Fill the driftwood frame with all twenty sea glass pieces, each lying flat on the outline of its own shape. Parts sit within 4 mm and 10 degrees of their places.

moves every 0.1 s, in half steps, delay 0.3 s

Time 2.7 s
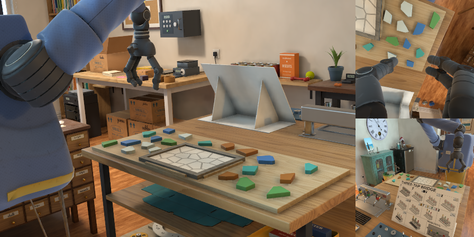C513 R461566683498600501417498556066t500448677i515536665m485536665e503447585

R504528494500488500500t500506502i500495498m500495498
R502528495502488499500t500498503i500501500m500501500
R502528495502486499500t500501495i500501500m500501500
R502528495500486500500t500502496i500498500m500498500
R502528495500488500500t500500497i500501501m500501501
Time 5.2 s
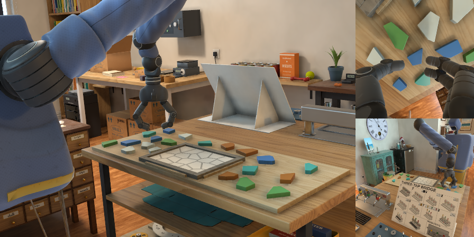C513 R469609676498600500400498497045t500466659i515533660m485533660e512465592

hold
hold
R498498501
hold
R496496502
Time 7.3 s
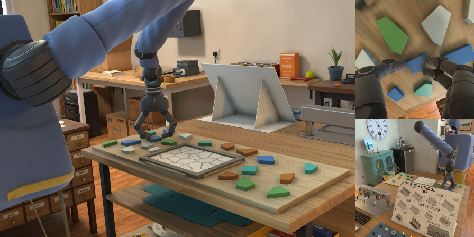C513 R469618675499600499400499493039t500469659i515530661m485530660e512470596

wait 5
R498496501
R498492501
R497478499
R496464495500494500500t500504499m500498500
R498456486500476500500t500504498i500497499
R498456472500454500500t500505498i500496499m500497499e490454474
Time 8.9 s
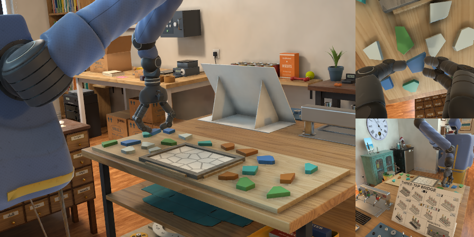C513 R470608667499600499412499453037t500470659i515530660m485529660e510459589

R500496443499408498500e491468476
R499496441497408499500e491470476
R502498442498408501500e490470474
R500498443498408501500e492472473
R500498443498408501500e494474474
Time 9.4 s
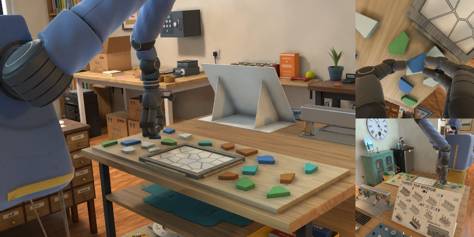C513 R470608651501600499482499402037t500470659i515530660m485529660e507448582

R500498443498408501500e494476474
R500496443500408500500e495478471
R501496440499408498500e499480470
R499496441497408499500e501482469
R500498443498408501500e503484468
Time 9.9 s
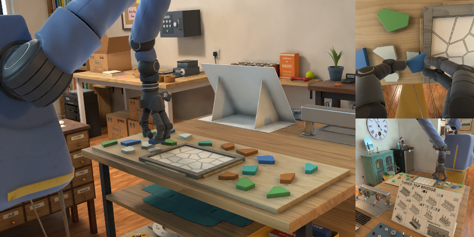C513 R471608635501600499566498425037t500470659i515530660m485529660e504440574

R501500445498410501500e510492464
R500510453498428501500e543524464
R500518467498450501500e566552467
R500512485500474500500e548542480
R496504497499492498500e518516496
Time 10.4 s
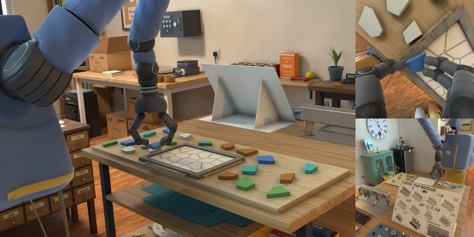C513 R472609619502600500600498502037t500470659i515530660m485529660e504434565

hold
hold
hold
R500498500500500500500
R496498497
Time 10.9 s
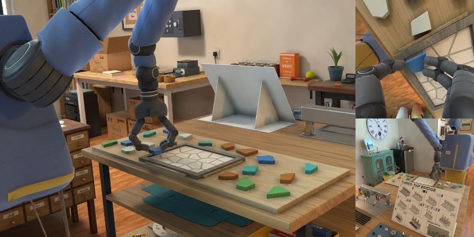C513 R471611616502600500598498519037t500470659i515530660m485529660e512442561

R491498495e519516489
R489500496e529526486
R493504499e529528491
R498510501500498500500e529532495
R496516502e530538499
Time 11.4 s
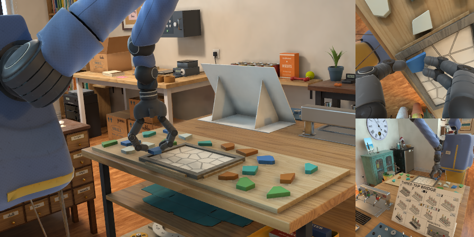C513 R471611615502600500598498519037t500470659i515530660m485529660e514443560

R496516500t500502499i500498499m500498499e530540499
R497510499t500501500i500499500m500499500e528536494
R498504501t500498500i500502500m500502500e521526493
R496500502t500497500i500503500m500503500e511512495
hold
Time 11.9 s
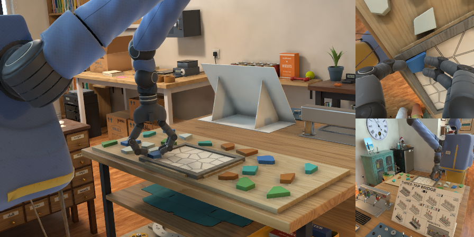C513 R471615615502600500598498520037t500470659i515530660m485529660e521452560

Ri500501500
R498490501e509506487
R499472503500502500500e511502473
R506466517500508500500t500497500i500503500m500503500
R515472542500516500500
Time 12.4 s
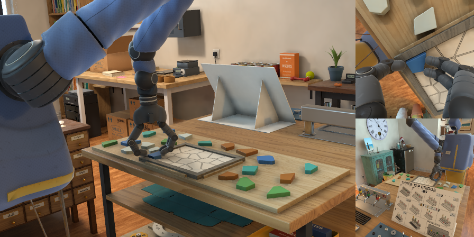C513 R471615615502600500598498520043t500467659i515532660m485532660e523454559

R524484570500524500500
R533492595500532500500
R539498608499538498500e491518553
R541498611499540498500e488518559
R541498611502540499500e490524555
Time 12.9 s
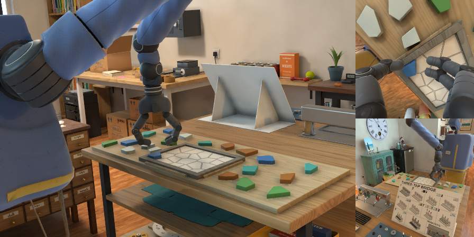C513 R475609627501600500600499505048t500465659i515535660m485535660e523454558

R542498608502540499500
R542498608501540497500
R541502611503540496500
R535510598503536496500
R526526574502528499500
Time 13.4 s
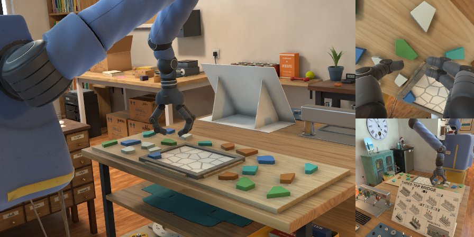C513 R488609657501600498594499467048t500464659i515535660m485535660e520460574

R515526546502516499500
R506512517
hold
hold
hold
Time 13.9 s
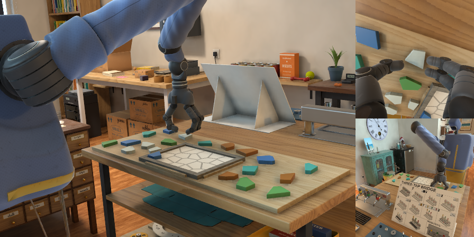C513 R496614678501600498583498444048t500464659i515535660m485535660e518470588

hold
R499512503e498508510
R499522503
R496516502
R497506499t500503500i500495500m500496500
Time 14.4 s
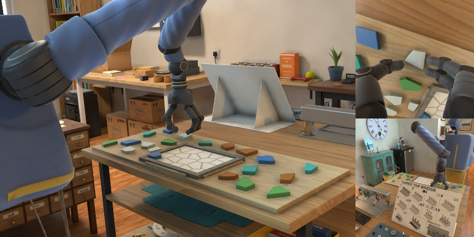C513 R496614678501600499583498444048t500464659i515535660m485535660e518471588

Rt500504500m500495500
Ri500495500
Ri500499500m500499500
Rt500504499i500498499m500499499
R498500501m500498499
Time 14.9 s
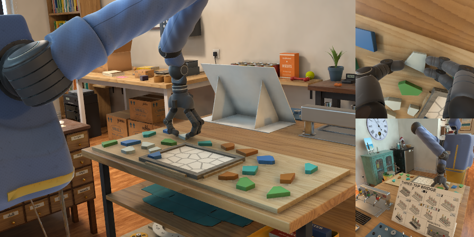C513 R496618678501600499583498444044t500466659i515533661m485532661e518472590

Ri500497499
Rt500504499
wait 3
R498498501
hold
R498496501
R497492499
R497478499500502500500
R500462496500508500500t500505498i500496499m500496499
R506456480499524498500
R512460464499546498500
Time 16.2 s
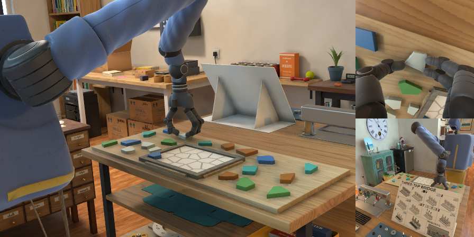C513 R496617678501600499583498444043t500467659i515532660m485532660e518472590

R523474445500568500500
R530490431500584500500e549520431
R532498427500592500500e549524426
R531498428500594500500e545526426
R528498427498592501500e542526425
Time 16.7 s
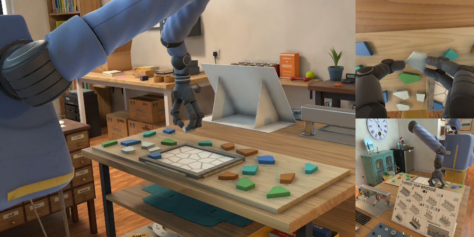C513 R500608668501600499552498414043t500467659i515532660m485532660e523469579

R527498426498592501500e540526424
R532498426499592498500e538526420
R532498426499592498500e533528420
R530498427498594501500t500506497i500495498e530526418
R530498427498594501500e526526415
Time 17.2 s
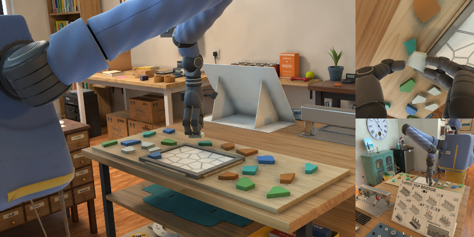C513 R509608647500600499465499406043t500467659i515532661m485532660e536475556

R530496427498592501500e522526415
R530496427500592500500e517526415
R532496426499592498500e515524414
R528500427498588501500e511524415
R522510443498572501500
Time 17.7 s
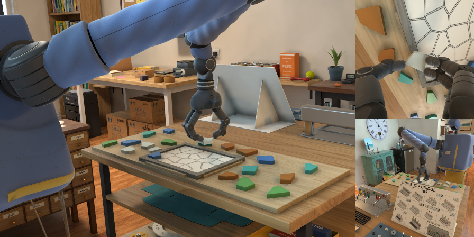C513 R518608626498600500405498470042t500468659i515532660m485532661e543481532

R516516459497552499500
R507512481499528498500
R498502496500508500500
hold
hold
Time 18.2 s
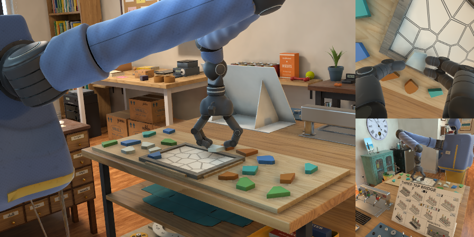C513 R525611610499600501407499536042t500468659i515532660m485532661e546488512

R498500501
R498506501
R496514502
R496518502t500504499i500496499
R498514501t500501500i500499500m500499500
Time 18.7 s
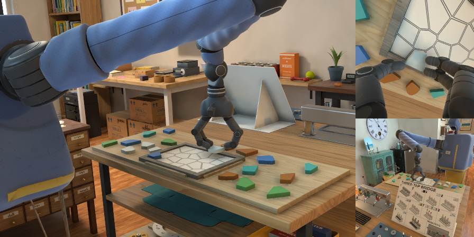C513 R525612610498600501407498537042t500468659i515532660m485532661e546489511

R497506499t500499500i500501500m500501500
Rt500498500i500503500m500503500
Rt500497500i500503501
R498498501i500502500m500502500
R498496501
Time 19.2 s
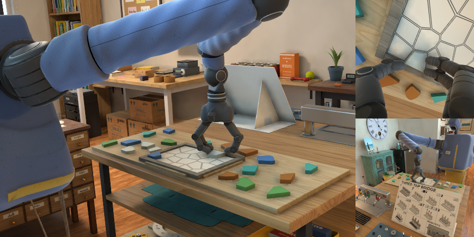C513 R525616610498600501407498537043t500467659i515533661m485532661e547491512

R500480500i500500499e496488495
R505466497t500498501i500501501m500501501
R524466489500492500500
R550476479500484500500
R578488468500478500500
R599496461499472498500e497502455
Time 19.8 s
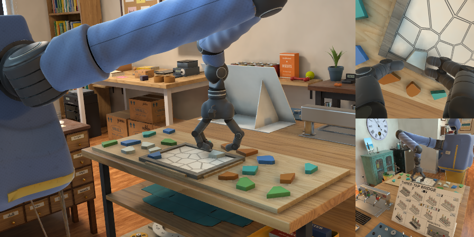C513 R526612610499600501407498537048t500464659i515535661m485535661e546489511

R608498456499468498500e495500460
R602502459499470498500e497506466
R581516466499476498500e501514479
R557526476499482498500
R530518488499490498500
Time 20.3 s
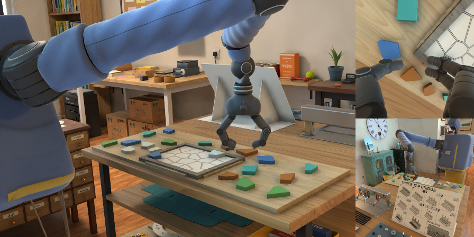C513 R549609601498600500401498514051t500463660i515536662m485536662e545488499

hold
hold
hold
hold
hold
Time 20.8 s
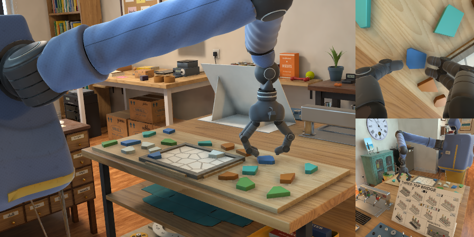C513 R563614595497600500400497500051t500463660i515536662m485536662e545490496

R496512500
R493524499
R495518498
R497504499t500505498i500495498m500496498
Rm500495498
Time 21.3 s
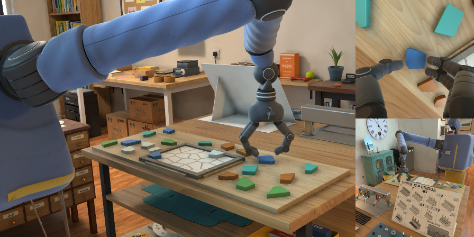C513 R563615595498600500400498500051t500463660i515536662m485536662e546491496

Rt500505499m500495499
Rt500498501i500502500m500495500
Rt500499501i500499500m500499500
Rt500501500i500497499m500498499
hold
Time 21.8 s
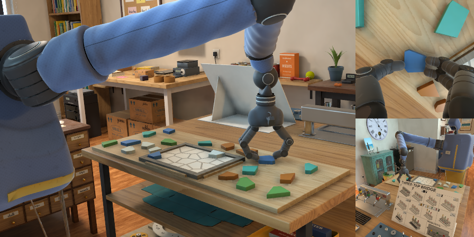C513 R562618595498600500400498500044t500466659i515532660m485532660e546493496

R498498501t500502498
Rt500504498i500496499m500496499
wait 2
Ri500495499m500495499
R498496501t500505499
hold
R496492502
R494476501
R489460501500496500500
R469454504500486500500e492476497
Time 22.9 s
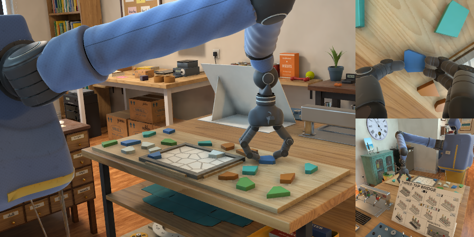C513 R562618595498600500400498500043t500466659i515531660m485531660e546493496

R441458506500476500500e491472500
R414472509500464500500e494480505
R393490512500456500500e498488514
R386498511498452501500e500490520
R384498512498452501500e501488526
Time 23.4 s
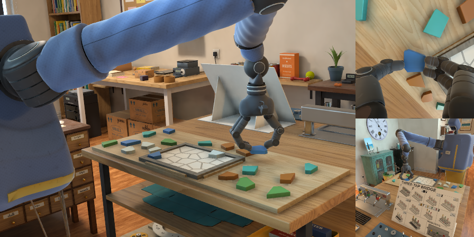C513 R553608596499600500401499487043t500465660i515531660m485531660e544487495

R382498513499452503500e501488530
R384498512499450503500e500486538
R383498510499450503500
R386500511501454502500
R408510510501462502500
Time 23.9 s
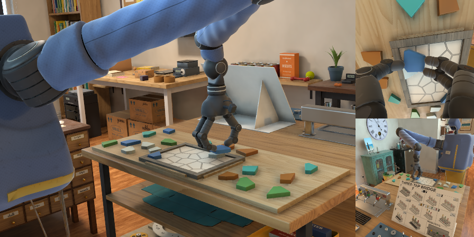C513 R522608599499600499417499444043t500465660i515531660m485531660e543482502

R435518506499472503500
R466512503499486503500
R487502501
Re501500493
hold
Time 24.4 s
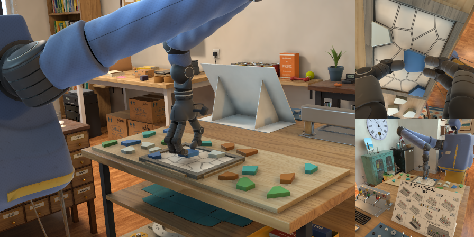C513 R498611601500600498443498418043t500465660i515531660m485531660e544480516

hold
hold
hold
R496502500
R493506499
R494514501
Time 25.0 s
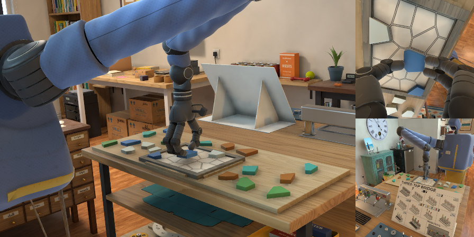C513 R498611601499600498443498418043t500465660i515531660m485531660e544480517

R496518502t500505498i500496499m500497499
R497514499t500502500i500499500m500499500
R497506499t500499501i500501500m500501500
R497502499t500498502
Ri500501500m500501500
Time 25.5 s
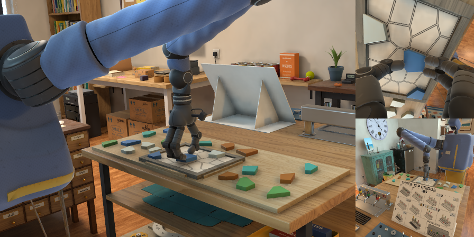C513 R497615601499600498443498418043t500465660i515531660m485531660e544482518

Ri500501500
R498494501
R499480498
R502466495500498500500t500501500i500503500m500503500
R516466477500492500500t500501497e492484451
R535476457500486500500i500502500e493492424
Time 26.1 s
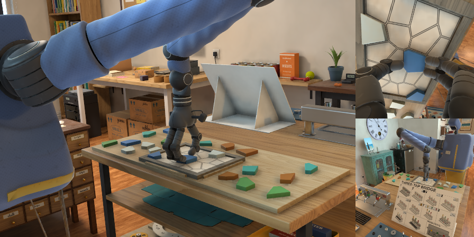C513 R497616601499600498443498418046t500464661i515532660m485532660e545483518

R555488434500480500500e495508394
R569496417500474500500e493520375
R576498407499472498500e486526370
R575496410499472498500e479528375
R573496411499472498500e475532379
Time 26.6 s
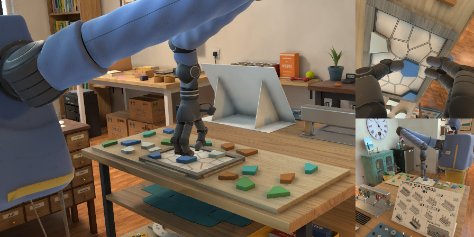C513 R505609592499600499452498412047t500465659i515534660m485534660e543480501

R575496410497472499500e472532387
R577496409496474497500e469536391
R575498410498474496500e465540397
R574498408499472498500e461540403
R574496408497472499500e463540416
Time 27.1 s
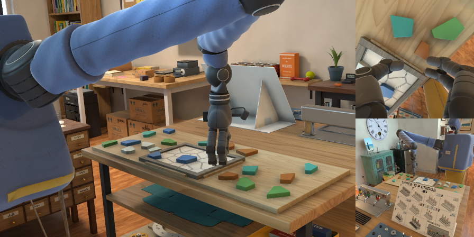C513 R527609566499600499477499403048t500465659i515534660m485535660e536488466

R577498409496472497500e464542424
R575502414496474497500e468540436
R557516429496478497500e475538452
R541526450498484496500e485530472
R520518473e492520484
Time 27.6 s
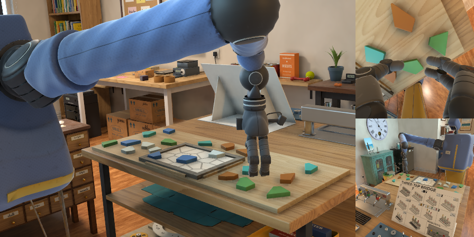C513 R548610541499600500504500400048t500465659i515534660m485535660e526499440

hold
hold
hold
hold
hold
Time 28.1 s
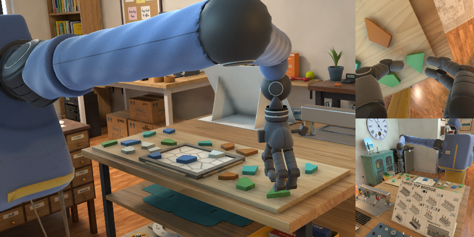C513 R558614529500600499516499401048t500465659i515534660m485535660e522506432

R496512500
R491524500t500503500i500496500m500496500
R493518499t500506501i500493500m500493500
R496506500t500501500i500499499m500499499
Rt500504500i500497500m500497500
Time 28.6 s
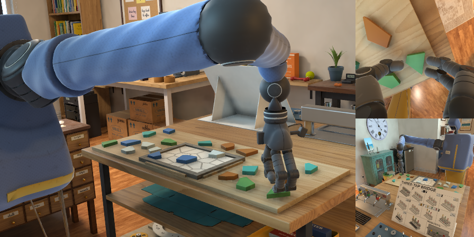C513 R558616529500600499516499401048t500465659i515534660m485535660e522506432

Rt500502499i500498499m500498499
Rt500504499i500496499m500496499
hold
Rm500497499
hold
R498496501
R498492501
R497476504
R493460508500504500500
R479454525500520500500t500505498i500496499m500497499
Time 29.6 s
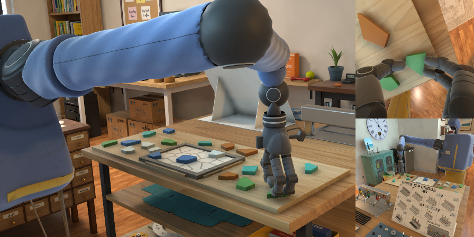C513 R557618529500600499516499401039t500468659i515530660m485530660e522507432

R465456547500536500500e514466531
R453470570498548501500e528454555
R444488584500558500500e534460568
R439498586500562500500e536468572
R439498586501562502500e535470574
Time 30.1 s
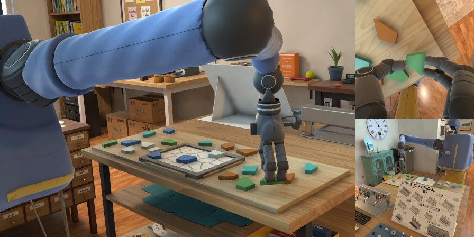C513 R553609534500600499501499400039t500468659i515530660m485530660e523502435

R437498587503564501500e533476575
R436498590503564501500e532480578
R437496591503564501500e531480585
R436496590501566502500e529482590
R435496592503566501500e525486592
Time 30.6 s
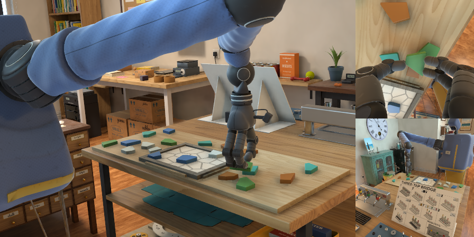C513 R538608558500600498445498417039t500468659i515530660m485530660e533491457

R435498592503566501500e523488593
R436498590503566501500e520490594
R435498592503566501500e516494601
R434498595503568501500e513498604
R434496595503568501500e507498609
